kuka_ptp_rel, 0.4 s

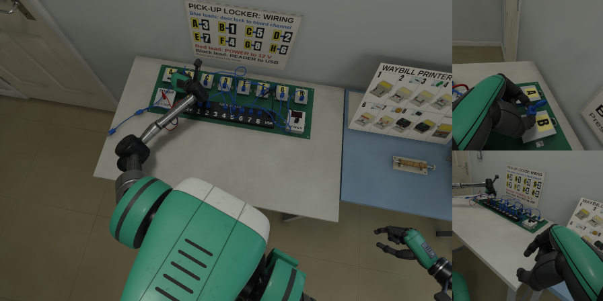R joints 113 112 -94 95 146 -88 -46, 329 -451 222, -11 55 -83, 75 59 29, 12, tips 15 28 124, 15 66 126, 6 44 74, -10 40 66, -21 39 60. L joints 46 44 -33 90 -4 -97 138, 620 456 80, 65 26 -71, 33 -94 -4, 2, tips 13 -35 124, 17 -59 126, 7 -45 62, -10 -43 56, -22 -42 51. Torso joints 206. Base. Camera 107 -33 1061, 28 15 -95, 48 -88 0

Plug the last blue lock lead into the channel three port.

R: GRIP(11.7)
L: PTP_REL {A1 -0.34, A2 -0.43, A3 -0.20, A4 -0.69, A5 -0.44, A6 0.63, A7 0.49}
L: GRIP(0.0)
L: SET_thumb({thumb_x -1.1, thumb_y 12.4, thumb_z 7.1})
L: SET_index({index_x -2.2, index_y -12.2, index_z 7.8})
